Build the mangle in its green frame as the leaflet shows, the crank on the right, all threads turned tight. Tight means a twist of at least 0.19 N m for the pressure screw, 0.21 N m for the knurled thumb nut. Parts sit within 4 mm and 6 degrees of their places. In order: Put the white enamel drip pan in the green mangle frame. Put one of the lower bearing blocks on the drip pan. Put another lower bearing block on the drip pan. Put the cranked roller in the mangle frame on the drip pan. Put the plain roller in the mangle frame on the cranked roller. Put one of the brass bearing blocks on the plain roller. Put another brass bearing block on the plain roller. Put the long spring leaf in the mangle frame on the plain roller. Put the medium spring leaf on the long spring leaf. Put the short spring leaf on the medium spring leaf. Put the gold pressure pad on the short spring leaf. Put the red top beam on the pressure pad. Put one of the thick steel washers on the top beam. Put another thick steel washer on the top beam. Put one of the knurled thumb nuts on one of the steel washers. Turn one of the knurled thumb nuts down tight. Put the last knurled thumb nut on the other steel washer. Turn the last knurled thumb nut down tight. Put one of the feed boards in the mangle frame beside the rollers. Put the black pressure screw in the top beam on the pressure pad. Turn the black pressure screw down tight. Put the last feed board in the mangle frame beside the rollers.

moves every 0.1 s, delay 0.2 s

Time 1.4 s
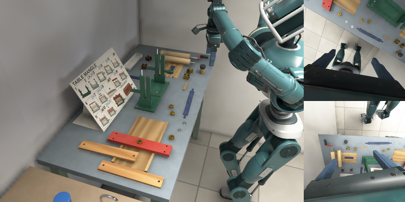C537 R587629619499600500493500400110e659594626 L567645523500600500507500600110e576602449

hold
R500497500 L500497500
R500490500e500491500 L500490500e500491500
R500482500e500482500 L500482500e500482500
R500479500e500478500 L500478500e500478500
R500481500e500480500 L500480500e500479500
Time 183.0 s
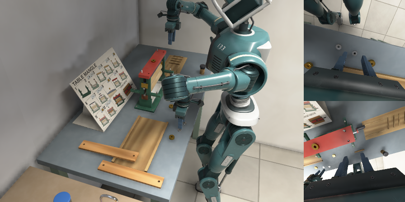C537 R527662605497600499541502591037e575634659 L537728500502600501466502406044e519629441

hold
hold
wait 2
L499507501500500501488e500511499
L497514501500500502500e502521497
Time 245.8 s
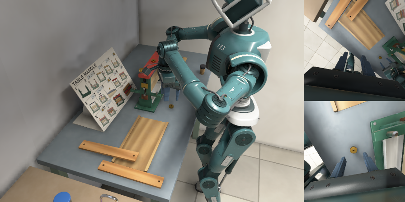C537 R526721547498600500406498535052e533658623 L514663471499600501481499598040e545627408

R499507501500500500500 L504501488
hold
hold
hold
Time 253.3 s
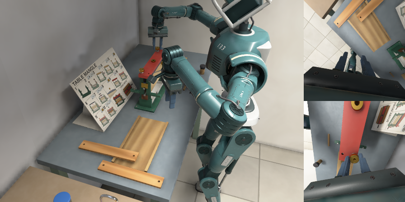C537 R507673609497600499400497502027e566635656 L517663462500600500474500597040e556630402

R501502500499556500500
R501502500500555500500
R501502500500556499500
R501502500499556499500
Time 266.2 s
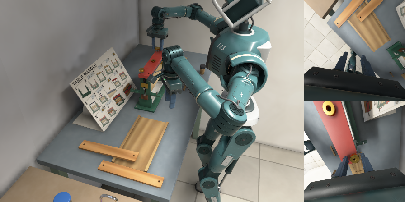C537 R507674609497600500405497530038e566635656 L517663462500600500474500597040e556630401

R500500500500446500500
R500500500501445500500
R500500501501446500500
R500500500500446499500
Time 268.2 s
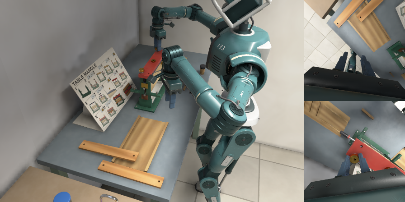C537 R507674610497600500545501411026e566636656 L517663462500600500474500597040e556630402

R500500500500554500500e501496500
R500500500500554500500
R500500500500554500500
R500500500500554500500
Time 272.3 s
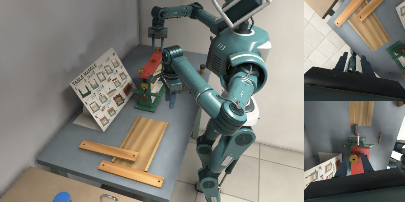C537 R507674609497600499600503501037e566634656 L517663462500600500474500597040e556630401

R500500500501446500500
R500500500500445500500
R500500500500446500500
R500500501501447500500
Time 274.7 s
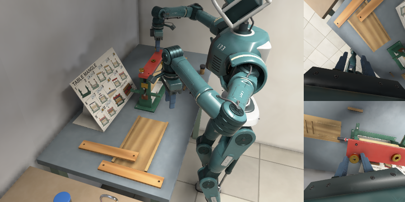C537 R507674609496600499516500401037e567636656 L517663462500600500474500597040e556630402

hold
R500500500500499500500
hold
hold
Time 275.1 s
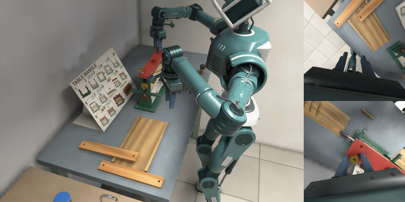C537 R507674609497600500546501411037e566636656 L517663462500600500474500597040e556630402

R500500500500501500479
hold
hold
hold
hold
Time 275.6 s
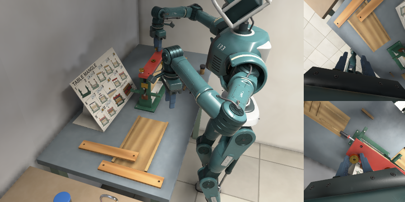C537 R507674609497600500546501411029e566636656 L517663462500600500474500597040e556630402

hold
R500500499500508500500
R500500499499529500500
R500500499499546500500
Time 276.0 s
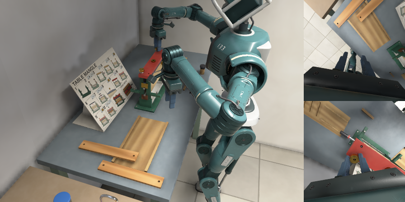C537 R507674610497600500545501411027e566636656 L517663462500600500474500597040e556630402

R500500500499552501500
R500500500499554501500e501497500
R500500500499555500500
R500500500499554500500
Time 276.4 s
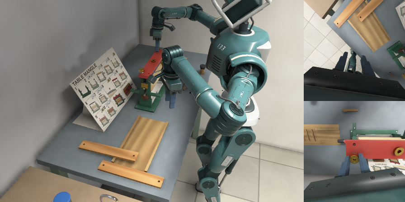C537 R507674609496600500480499402027e566637656 L517663462500600500474500597040e556630402

R500500500500554500500
R500500500500554500500
R500500500499554500500e501497500
R501500500499554501500
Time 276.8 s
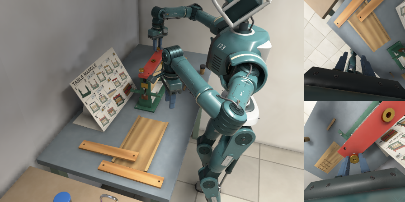C537 R507674609497600500414497448027e566636656 L517663462500600500474500597040e557630401

R501500501500554501500
R501500501500554500500
R501500500500554500500
R501500500500553500500e501496500
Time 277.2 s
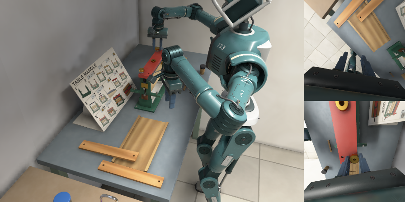C537 R507674609497600500404497526027e566635656 L517663462500600500474500597040e557630401

R501499500500553500500
R501499500500555500500
R501499500499555500500
R502499500499554500500
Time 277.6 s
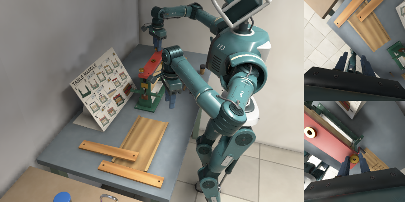C537 R507674609497600500452498588027e566634656 L517663462500600500474500597040e556630402

R502499500500554500500
R502499500500553500500
R501499500499554500500e501496500
R501499500499554500500
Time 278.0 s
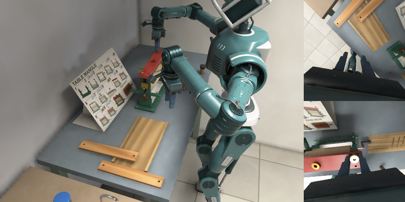C537 R507674610497600500531501595027e566635656 L517663462500600500474500597040e556630402

R501499499499554500500
R501499499499554500500
R501499499499554500500
R501499499500554500500
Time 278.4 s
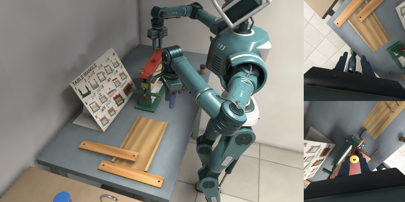C537 R507674610497600500590503543027e566634656 L517663462500600500474500597040e556630402

R501499499500554500500
R501499499499546500500e501496500
R501499499499524500500
R501499499500507500500
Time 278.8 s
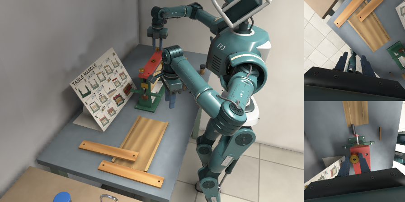C537 R507674610497600500594503465027e566634656 L517663462500600500474500597040e556630402

R501499499500501500500
hold
R501499499500499500511
hold
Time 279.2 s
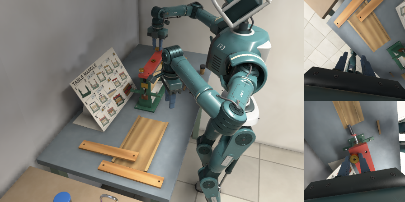C537 R507674610497600499588502453027e567633656 L517663462500600500474500597040e556630401

hold
hold
hold
R500501501
R500501500500492500500
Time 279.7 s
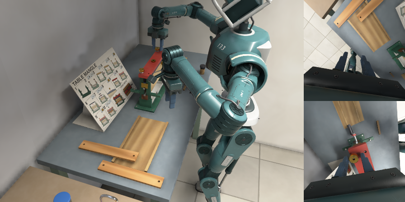C537 R507674609497600499588502453038e567633656 L517663462500600500474500597040e556630401

R500501500500473500500
R500500500500456500500
R500500500500450500500
R500500500500449500500
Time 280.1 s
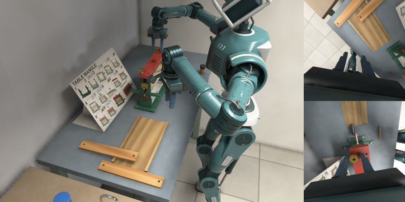C537 R507675609497600499598503479038e567634656 L517663462500600500474500597040e556630401

R500500500500449500500
R500500500501449500500e500499500
R500500500501448501500
R500499500500448500500
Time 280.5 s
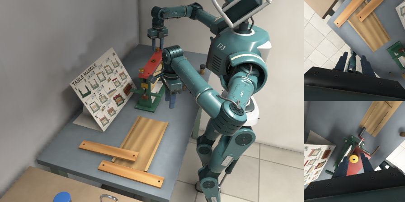C537 R507675609497600499585503552038e566635656 L517663462500600500474500597040e556630401

R500500500500449500500
R500500500500449500500
R500500500500449500500e499498499
R500500500500449500500
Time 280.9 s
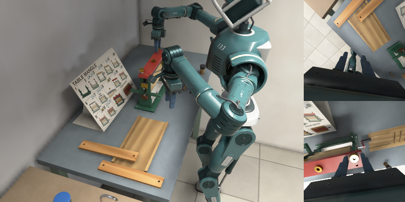C537 R507674609497600499524501597038e566635656 L517663462500600500474500597040e556630402

R500500500500448500500
R500500500501449500500
R499500500501449500500
R500500500500449500500
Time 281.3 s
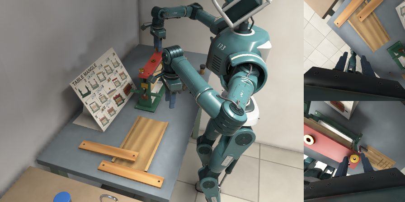C537 R507674609497600499450499586038e566635656 L517663462499600500474500597040e556630401

R500500500500449500500e501498500
R500500500500449500500
R500500500500449500500
R500500500500449500500
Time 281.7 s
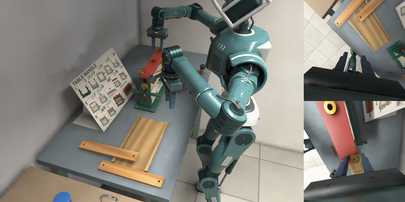C537 R507674609497600500404497527038e566635656 L517663462500600500474500597040e556630401

R500500500500448500500
R500500500501449500500
R500500500501449500500
R500500500500456500500e501498500
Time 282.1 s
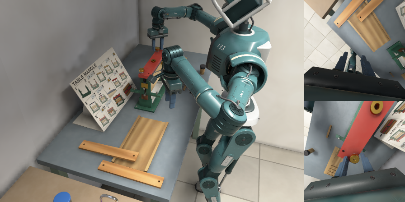C537 R507674609497600499412497452038e566636656 L517663462500600500474500597040e556630402

R500500500500476500500
hold
hold
R500501500500500500479
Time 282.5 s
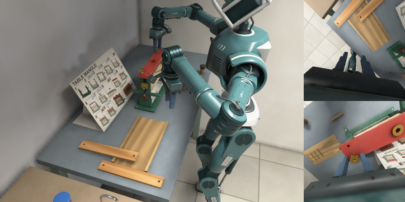C537 R507674609497600500446498416038e566636656 L517663462500600500474500597040e556630402

hold
hold
hold
R500500500500502500500
